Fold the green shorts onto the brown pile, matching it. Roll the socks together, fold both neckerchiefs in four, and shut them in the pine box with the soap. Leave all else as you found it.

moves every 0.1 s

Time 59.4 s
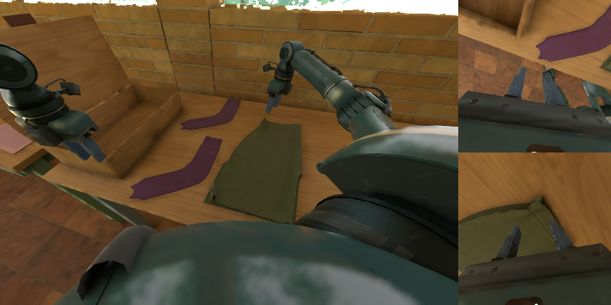C548 R543592403489599500561507579054e578551335 L410573316500600500599500487032e378524248 E470548

R517517500496484498500
R514518501496485498500
R512519501497485497500
R509518501497486497500
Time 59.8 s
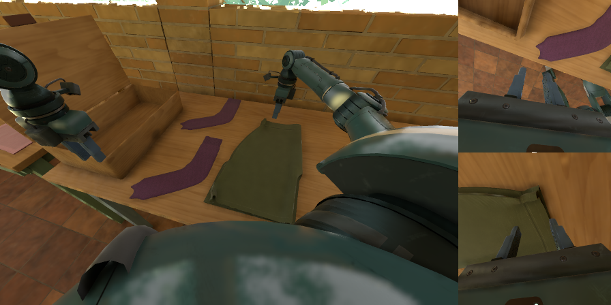C548 R549600403493599492541510591054e576552336 L410573316500600500599500487032e378524248 E470548

R506515501497488498500
R504511501498491499500
R502508501499494499500
R501505500500497500500
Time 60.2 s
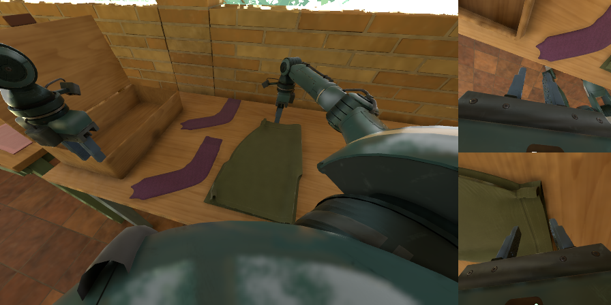C548 R551605404497599488528512595054e572553337 L410573316500600500599500487032e378524248 E470548

hold
R500500500500500500500
hold
hold
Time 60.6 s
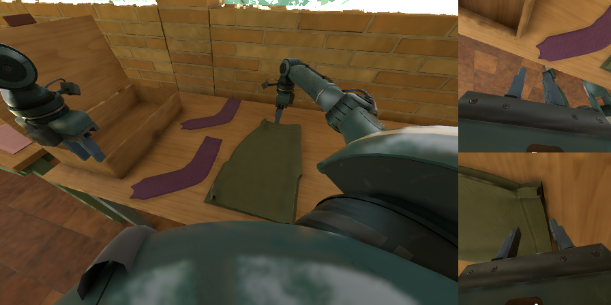C548 R551605404497599488527512596054e572553337 L410573316500600500599500487032e378524248 E470548

R499502500
R498505500
R498509501
R498512501
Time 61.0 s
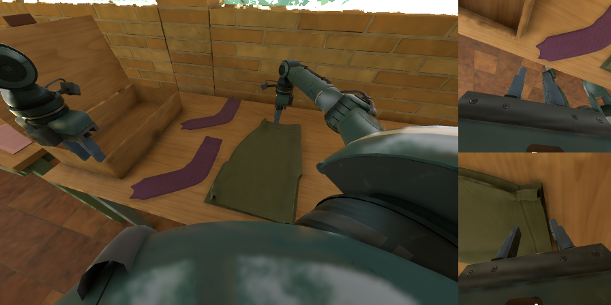C548 R550607404497599488527512595054e572554338 L410573316500600500599500487032e378524248 E470548

R497514500
R497513500
R498510500
R498507500
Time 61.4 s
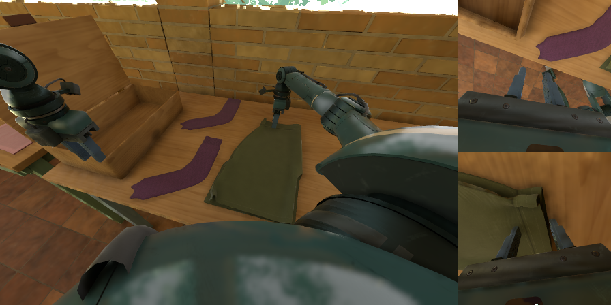C548 R549613404497599488527513595054e570556338 L410573316500600500599500487032e378524248 E470548

hold
hold
hold
R500501501
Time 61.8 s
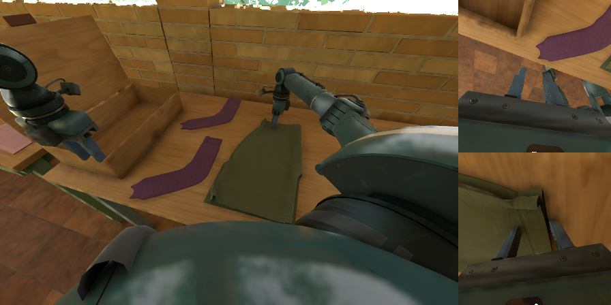C548 R549614404497599488527512595054e570557338 L410573316500600500599500487032e378524248 E470548

R500502501
R500502500
hold
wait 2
R500501500
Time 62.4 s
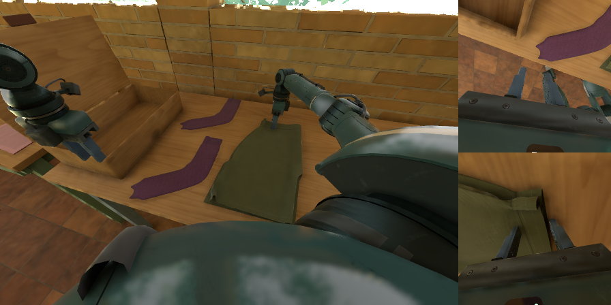C548 R549614404497599488527512595054e570557338 L410573316500600500599500487032e378524248 E470548

R500502500
R500502500
hold
hold
R500501500
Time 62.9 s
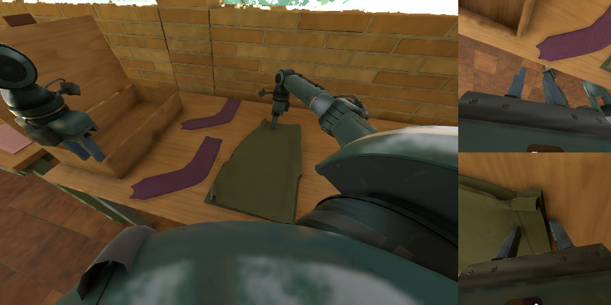C548 R549615404497599488527512595054e569557338 L410573316500600500599500487032e378524248 E470548

R500502500
hold
R500501500
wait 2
R500502500
R500503500
R500503500500500500503
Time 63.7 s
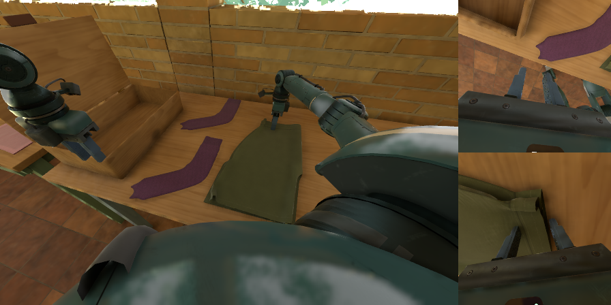C548 R549615404497599488527512595054e569557338 L410573316500600500599500487032e378524249 E470548

R500503500500500500503
hold
hold
hold
hold
